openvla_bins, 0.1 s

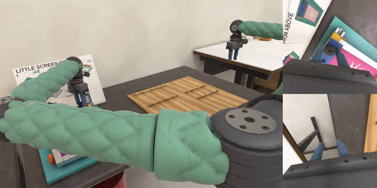R 619 -239 1381, 5 89 44, -85 27 -45, 44. L -317 49 1072, 5 89 45, 79 23 -56, 42. Base. Camera 1322, -5 -89 -45

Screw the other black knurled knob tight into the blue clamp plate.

128 128 128 128 128 128 101 128 129 128 128 127 128 4 128 128 128
